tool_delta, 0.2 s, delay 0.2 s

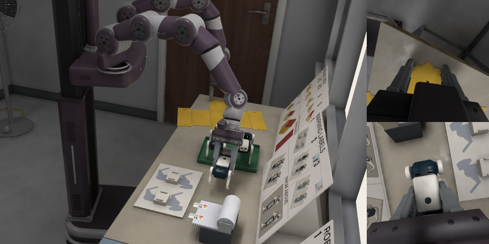R 172 751 1107, -13 88 -45, -96 1 29, 46. L 214 824 1792, 0 100 0, 100 0 0, 59. Base. Camera 1636, 2 47 88, 100 -5 0

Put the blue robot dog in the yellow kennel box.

R503500495503500494484 L500500501500500500491 B500500500
